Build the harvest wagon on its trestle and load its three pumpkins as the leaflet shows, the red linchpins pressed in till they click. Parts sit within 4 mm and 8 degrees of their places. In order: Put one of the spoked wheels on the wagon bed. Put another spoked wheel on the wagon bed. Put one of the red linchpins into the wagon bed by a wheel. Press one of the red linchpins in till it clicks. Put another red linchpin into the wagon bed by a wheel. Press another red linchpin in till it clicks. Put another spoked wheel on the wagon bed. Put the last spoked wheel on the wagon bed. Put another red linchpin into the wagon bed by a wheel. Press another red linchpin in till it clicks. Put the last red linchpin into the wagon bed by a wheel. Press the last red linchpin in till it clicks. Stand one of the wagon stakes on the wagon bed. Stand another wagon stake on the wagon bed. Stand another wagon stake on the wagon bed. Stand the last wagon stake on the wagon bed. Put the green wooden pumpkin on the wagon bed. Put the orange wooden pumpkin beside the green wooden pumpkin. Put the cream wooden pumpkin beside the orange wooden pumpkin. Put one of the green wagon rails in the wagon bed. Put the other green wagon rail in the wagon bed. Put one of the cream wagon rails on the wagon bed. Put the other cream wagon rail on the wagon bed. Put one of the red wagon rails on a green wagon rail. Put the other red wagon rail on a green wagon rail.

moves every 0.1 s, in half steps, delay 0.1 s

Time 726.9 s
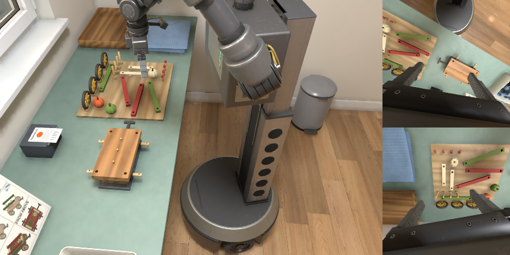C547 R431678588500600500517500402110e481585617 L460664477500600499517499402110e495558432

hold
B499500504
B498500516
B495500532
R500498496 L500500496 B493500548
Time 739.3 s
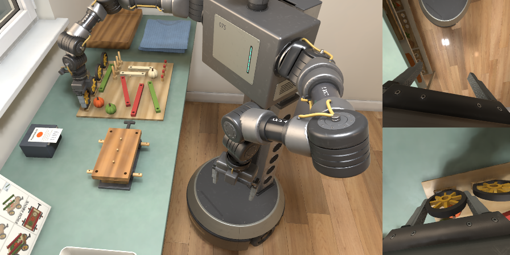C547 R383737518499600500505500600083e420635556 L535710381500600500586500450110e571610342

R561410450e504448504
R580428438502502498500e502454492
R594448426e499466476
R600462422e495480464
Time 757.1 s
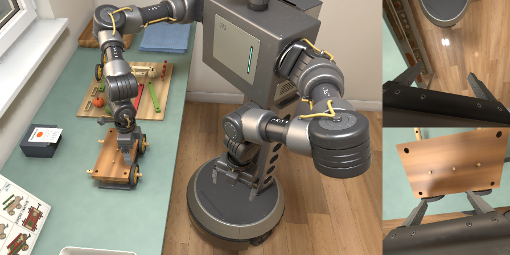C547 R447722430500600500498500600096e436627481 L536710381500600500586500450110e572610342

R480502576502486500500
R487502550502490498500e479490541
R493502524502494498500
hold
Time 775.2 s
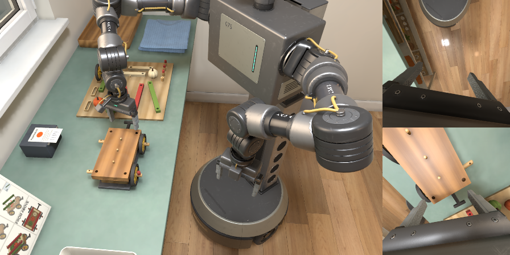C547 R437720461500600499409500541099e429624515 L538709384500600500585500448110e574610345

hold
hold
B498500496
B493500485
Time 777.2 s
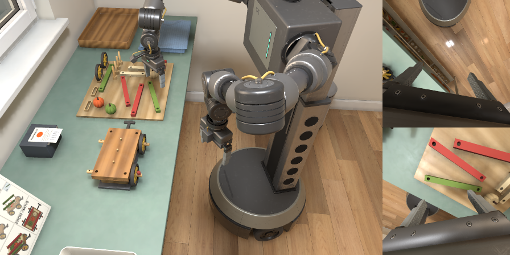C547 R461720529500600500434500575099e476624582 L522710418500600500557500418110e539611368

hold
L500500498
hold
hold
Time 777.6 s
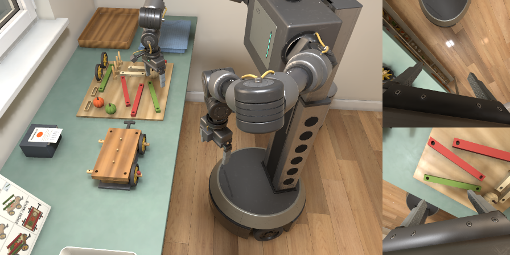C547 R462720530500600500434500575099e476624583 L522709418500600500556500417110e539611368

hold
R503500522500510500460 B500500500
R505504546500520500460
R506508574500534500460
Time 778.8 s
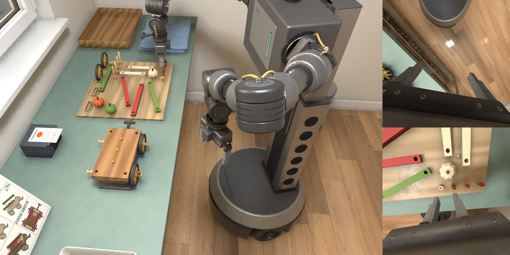C547 R466727574500600499499501600032e490629621 L522709419500600500556500417110e539611368

R501538522502510500500
R498524504
R500508500
R502500498500500500500
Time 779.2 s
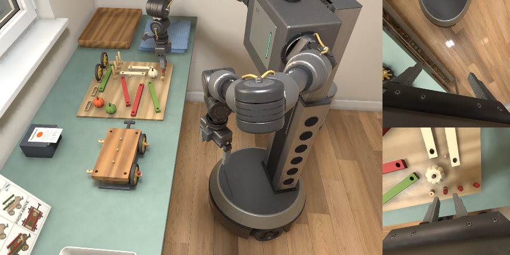C547 R466733579500600500506500600032e492634625 L522709418500600500556500417110e539611368

hold
R500500500
R500510500
R500530498
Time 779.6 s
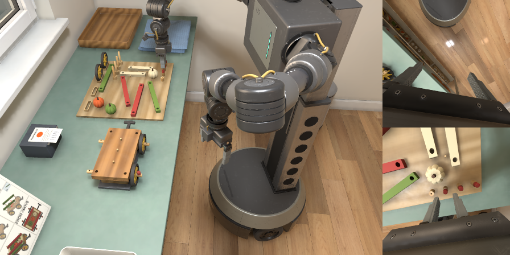C547 R466733579500600500506500600032e492634625 L522709419500600500556500417110e539611368

R500546498
R500548500498500500500e494524490
R500538500
hold
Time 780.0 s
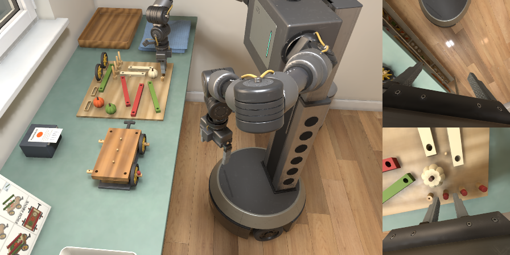C547 R466742579500600500506500600032e491638624 L522709419500600500556500417110e539610368

R502506502
hold
R500498500500500500468
hold
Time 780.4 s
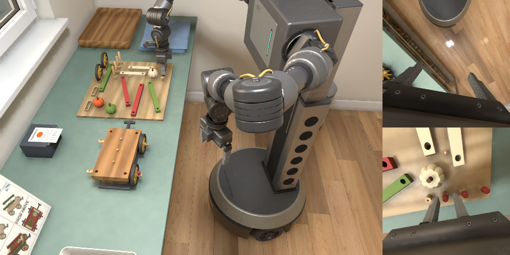C547 R467743579500600499506501600032e491639623 L522709418500600500556500417110e538610368

hold
hold
hold
hold
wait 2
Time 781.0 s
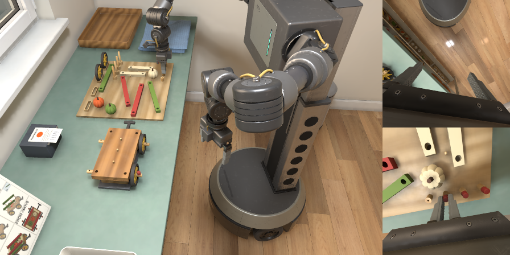C547 R466743579500600499506501600011e491639623 L522709419500600500556500417110e538610368

R500476500
R502452494
R505436468500504500500
R512434436502506500500
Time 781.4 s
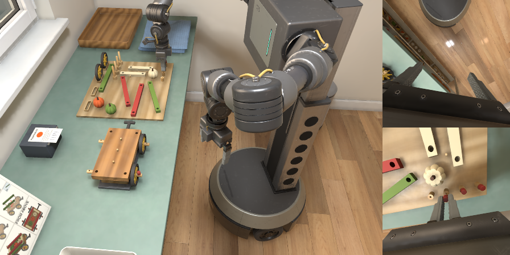C547 R467737578500600499506501600011e491637624 L522709419500600500556500417110e538610368

R514436406502508500500e462460435
R517444388502508498500
R519452380500510498500
R519460388500510500500
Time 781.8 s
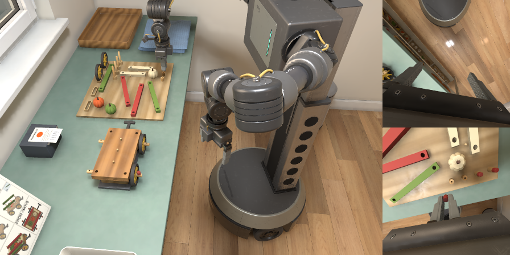C547 R469725559500600500512500599011e485629613 L522709418500600500556500417110e538610368

R516470412500508500500
R512480438
R505490468
hold
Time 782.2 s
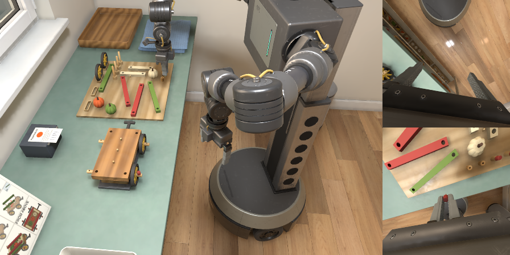C547 R472719542500600501517500599011e479626598 L522709418500600500556500417110e538610368

hold
hold
B502500504
B510500517
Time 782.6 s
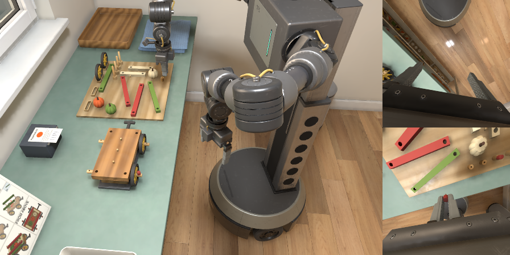C547 R472719542500600500517500599011e478626596 L522709419500600500556500417110e538610368

B520501534
R496502494 B530501550
R494502492 L496504494 B537502560
B540502567
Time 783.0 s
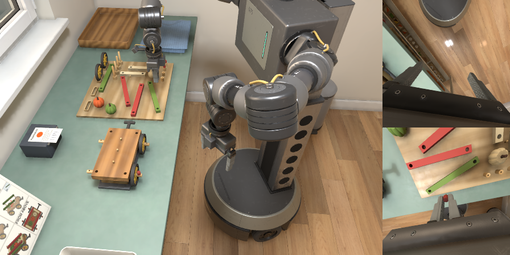C547 R460719526500600500506500600011e464626584 L524709409500600500565500424110e543610362

L502500498 B541503569
B537502562
B531502551
B522501537
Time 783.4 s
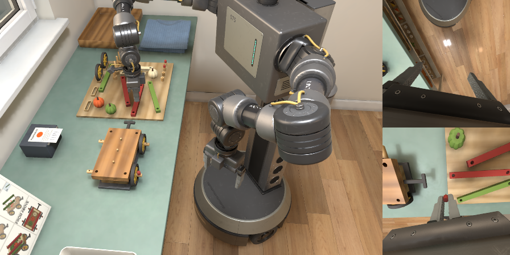C547 R444719494500600501487499599011e436626552 L528710392500600500578500438110e557610349

B512500519
R504498506
R504498508 L502496506
L500498504
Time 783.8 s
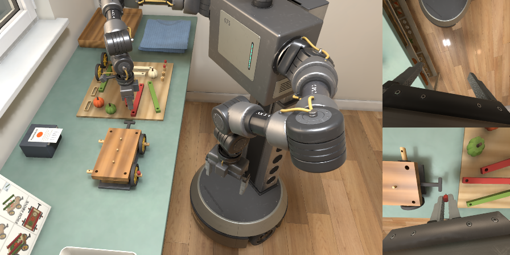C547 R440719486500600500482500598011e428626540 L530709387500600500581500442110e562610345

hold
hold
hold
hold
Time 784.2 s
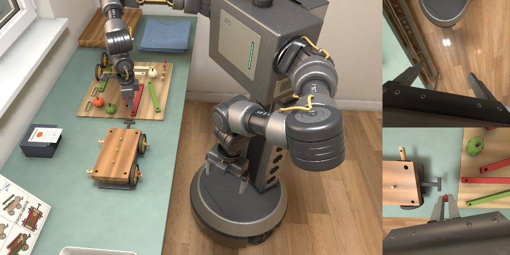C547 R440719486500600500482500598011e428626540 L530710387500600500581500442110e562610345

hold
hold
hold
R513498476500504500500e505484468
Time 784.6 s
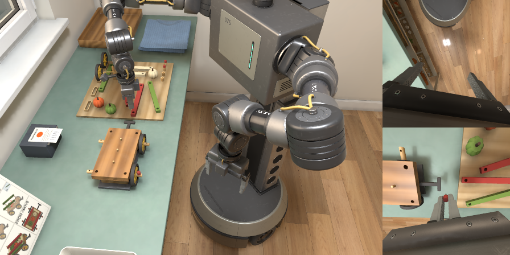C547 R441719486500600500482500598011e428626540 L530709388500600500581500442110e562610345

R525496453500510500500e507476444
R542496423500516500500e514484412
R552498403500522500500
R559502391500524500500
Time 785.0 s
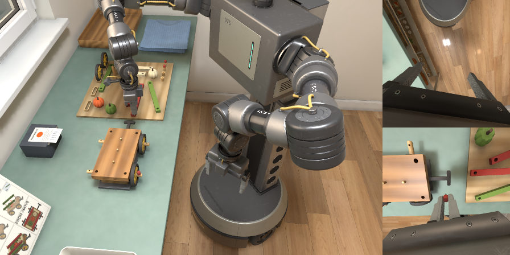C547 R447718475500600500490500600011e429623530 L530709388500600500581500442110e562610345

R559510393500524500500
R550524411500520500500
R536536435498514500500
R519544464
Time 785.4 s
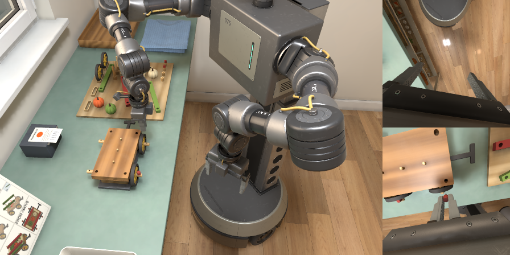C547 R457722455500600501506499600011e435627507 L530709388500600500581500442110e562610345

R506546488
R500530500
hold
hold
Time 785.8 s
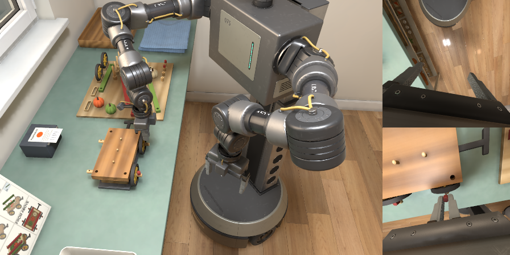C547 R459729452500600500507500600011e437634502 L530709388500600500581500442110e562610345

hold
hold
R498510502500502500500
R498520502
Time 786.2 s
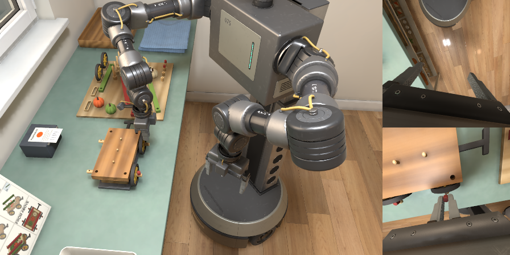C547 R459729452500600500507500600011e437634502 L530709388500600500581500442110e562610345

R500524502
R500518500
R500510500
hold
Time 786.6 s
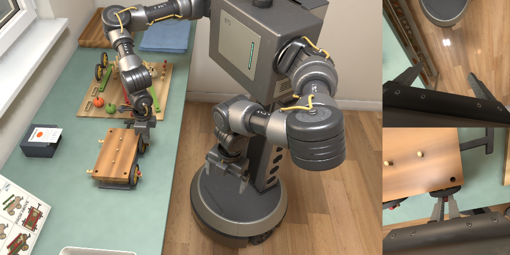C547 R459733452500600500508500600011e437637502 L530709388500600500581500442110e562610345

hold
R500510502
R500516502
R500516500
R500510500500500500510
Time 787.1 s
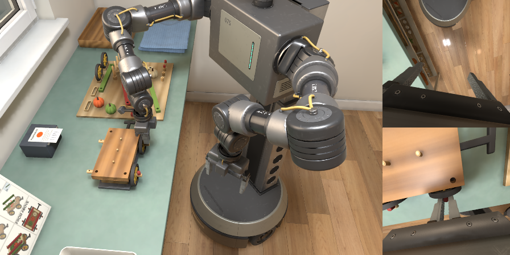C547 R459735452500600500508500600011e437638502 L530709388500600500581500442110e562610345

hold
hold
hold
R500494500
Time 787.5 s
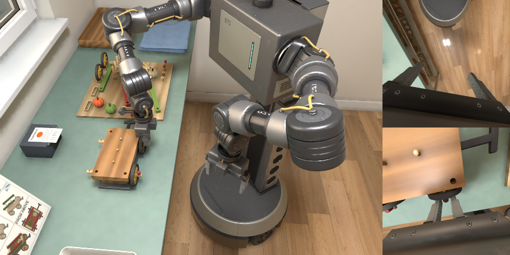C547 R459736452500600500508500600021e438639502 L530709388500600500581500442110e562610345

R500474500500498502500e500472496
R498454500500492502540
R490446502502470502540
R482454502502444504540
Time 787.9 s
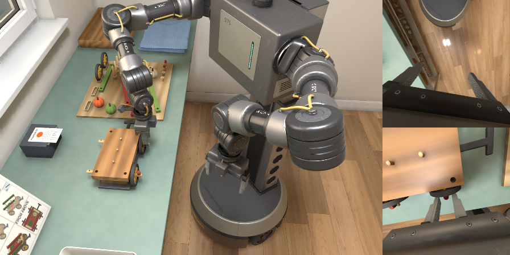C547 R459731452499600500506500600035e438634502 L530709388500600500581500442110e562610345

R476468501502428506540
R476482501504424506536
R476492503506424508500
R476494501506422508500
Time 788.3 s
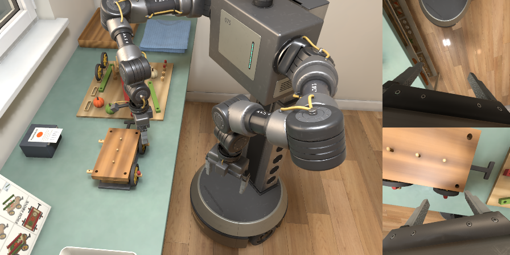C547 R454724453496600500461498592093e438626502 L530709388500600500581500442110e562610345

R476496501506422506500e504474498
R474498501506422506500e506472496
R474502503508422506500
R476504503510424506500
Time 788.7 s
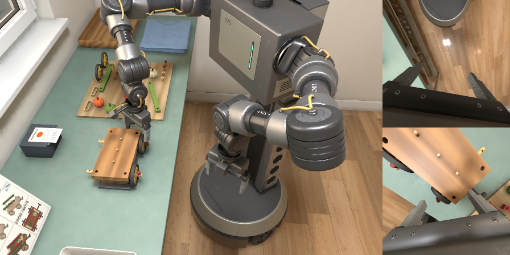C547 R449723453490600501419492558100e439621501 L530709388500600500581500442110e562610345

R480510501510432506500
R482514502506446504500
R490510500504468502500
hold
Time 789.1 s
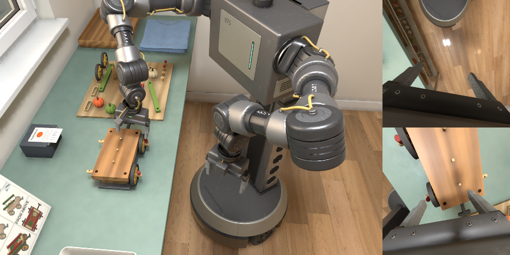C547 R445725453486599501402486513100e440620499 L530709388500600500581500442110e562610345

R500500500
hold
hold
R498514500
R496528500
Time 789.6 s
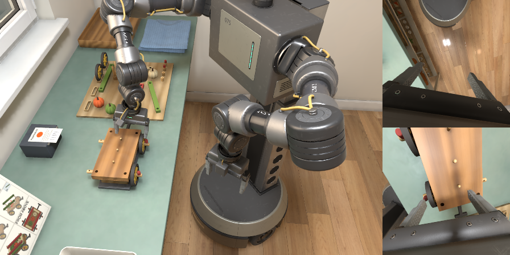C547 R444726453486599501401486508100e440620499 L530709388500600500581500442110e562610345

R496532500
R498526502e494528504
R500522502500500504500e494532504
R500526502500500506500
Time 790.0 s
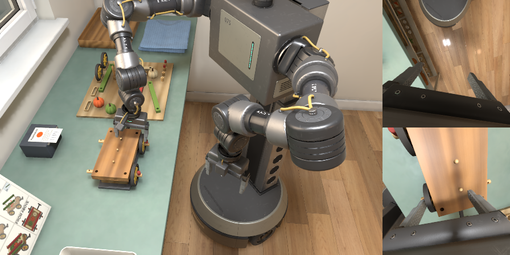C547 R444731453486599501401486508100e440624499 L530709388500600500581500442110e562610345

R498524502
hold
hold
R498488502
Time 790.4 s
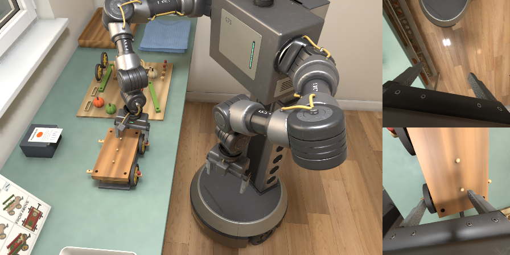C547 R444732453484599501402484508100e440627499 L530709388500600500581500442110e562610345

R496458506
R488442520498506500500
R481448544498516500500
R466464573496528498500
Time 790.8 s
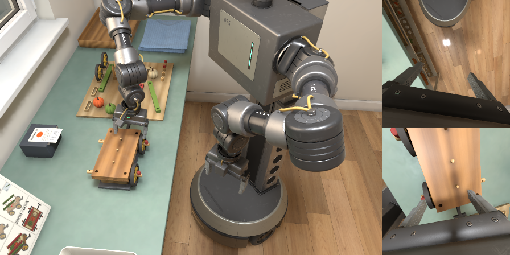C547 R443725455484599501402484510100e439622502 L530710387500600500581500442110e562610345

R452476595494536496495
R441484609494540496500
R441488613494542496500
R443488615494542496500e479494628
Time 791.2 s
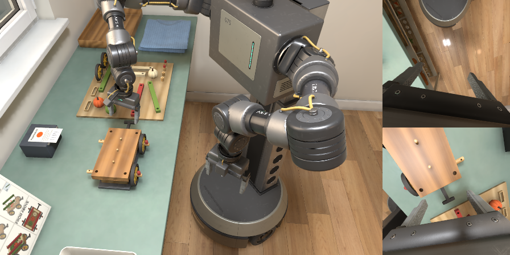C547 R434719472486599501406487532095e432618522 L530709388500600500581500442110e562610345

R445490613494542496500e489492622
R445494613496542496500
R443496613496542496500
R441496613496542496500e509522622
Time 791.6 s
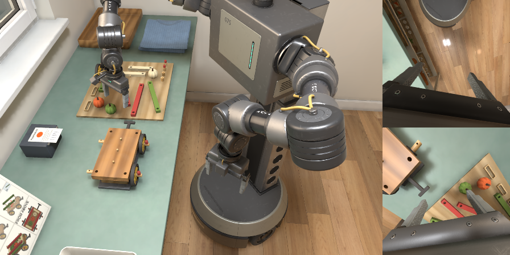C547 R422718496489599500420491559095e429617548 L530709388500600500581500442110e562610345

R441498615496542496500e515526614
R443500615498542496500
R441498613498544496500
R443498611498544496500
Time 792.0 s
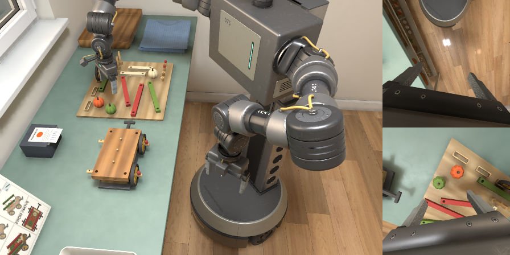C547 R411717519492600500441495581095e432621571 L530709388500600500581500442110e562610345

R443500611498542496500
R443502613498542496500
R443506613498542496500
R443508615500542496500e515506532
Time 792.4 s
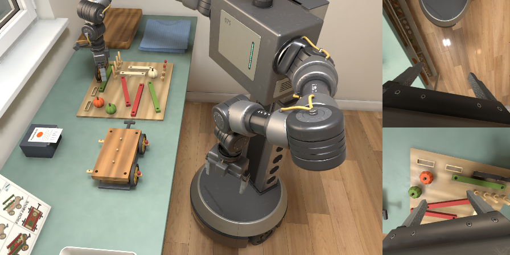C547 R399717542496600500468499595095e437624586 L530709388500600500581500442110e562610345

R445512611500542496500
R450518597500538498500
R458526581500532498500
R473532551502520500500e494532492
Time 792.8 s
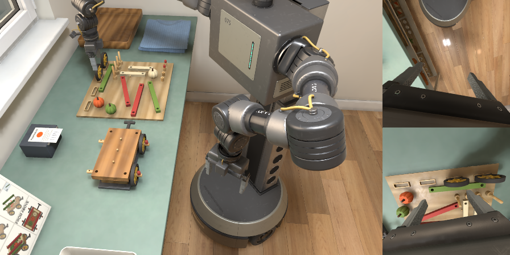C547 R388720565499600500497500600095e439627590 L530709388500600500581500442110e562610345

R487534524502508500500
R498524506
hold
hold
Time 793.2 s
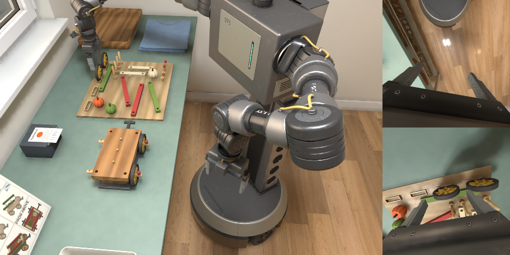C547 R384726572500600500506500600095e438632589 L530709388500600500581500442110e562610345

hold
hold
R500520498
R500542498498500500500
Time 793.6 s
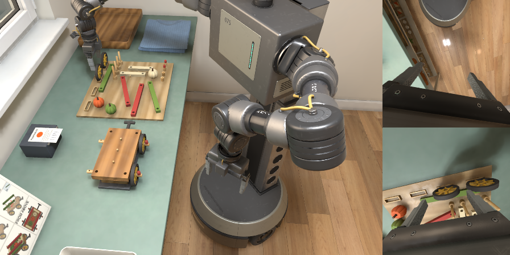C547 R384726572500600500506500600095e438632589 L530709388500600500581500442110e562610345

R500556498
R500556500
R500552498
R500544500
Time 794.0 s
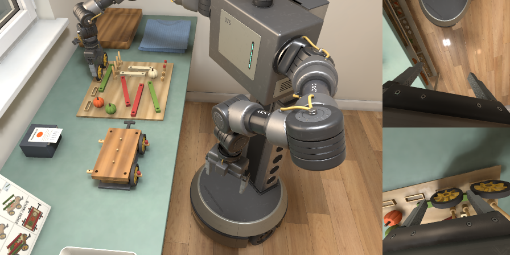C547 R384736571500600500506500600095e437637587 L530709388500600500581500442110e562610345

R500528500
hold
hold
R502500500500500500460
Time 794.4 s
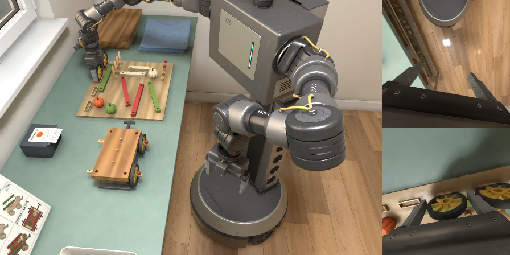C547 R384742571500600500506501600095e436641585 L530709388500600500581500442110e562610345

R500500500500500500460
R500500500500500500460
hold
R500500500500500500460
R500498500500500500490
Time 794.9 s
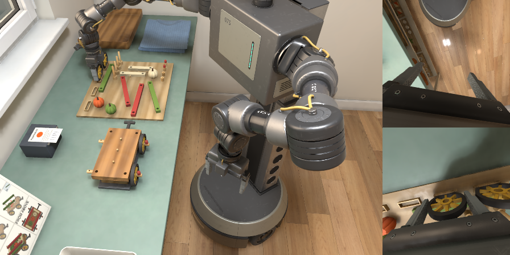C547 R384742571500600499506501600083e436641585 L530709388500600500581500442110e562610345

R500498500500500500490
R500500500500500500490
R502500500
hold
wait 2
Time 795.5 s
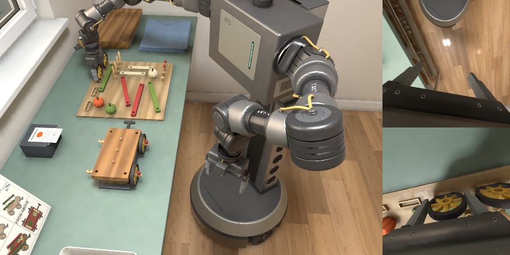C547 R384742571500600499506501600083e436641585 L530709388500600500581500442110e562610345

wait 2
R500480496
R504460488
R515450460
R526450431
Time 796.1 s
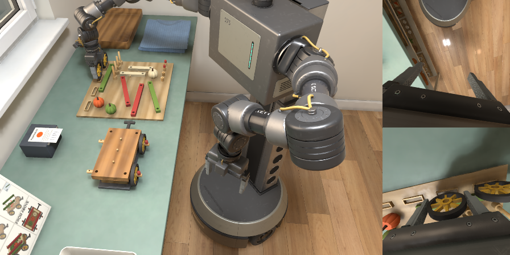C547 R385737570500600499506501600083e437639586 L530709388500600500581500442110e562610345

R532454403
R539460391e487474472
R541466383e483476462 Le500500500
R541468383500502498500
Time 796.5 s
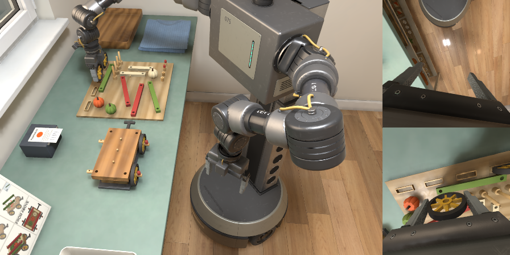C547 R392728550499600500506500600083e436633585 L530709388500600500581500442110e561610345

R543472387
R541468383
R543474381
R543476381500500500500
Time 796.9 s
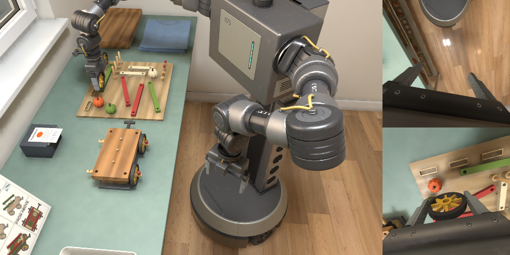C547 R400722526500600500507500600083e432630574 L530709388500600500581500442110e562610345

R541476381e484470414
R543478381e488462402
R543476381
R543478383
